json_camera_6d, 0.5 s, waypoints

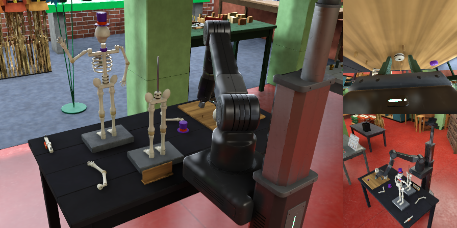R 278 -24 1852, 45 57 69, -61 -36 70, 46. Base. Camera 814, 3 -90 -44
{"arm": {"position": [0.278, -0.024, 1.852], "rotation": [-0.646, 0.741, -0.186, -0.614, -0.359, 0.703], "gripper": 0.046}, "base": [0.000, 0.000, 0.000]}

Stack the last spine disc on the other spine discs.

{"arm": {"position": [0.277, -0.023, 1.851], "rotation": [-0.642, 0.743, -0.189, -0.620, -0.358, 0.698], "gripper": 0.000}, "base": [0.000, 0.000, 0.000]}
